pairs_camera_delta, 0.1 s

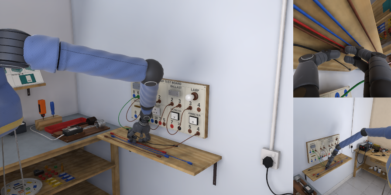R -61 284 1992, -22 71 67, -97 -22 -9, 10, tips 0 -16 158, 15 16 160, -15 16 160. Base. Camera 1577, -1 -97 -24

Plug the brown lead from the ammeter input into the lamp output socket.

position x=-1 y=+2 z=+0 rotation rx=+0.0 ry=-0.1 rz=+0.4 grip=-7 thumb thumb_x=+0 thumb_y=+3 thumb_z=+0 index index_x=+0 index_y=-5 index_z=+0 middle middle_x=+0 middle_y=-5 middle_z=+0 | base forward=+0 left=+0 turn_left=+0.0
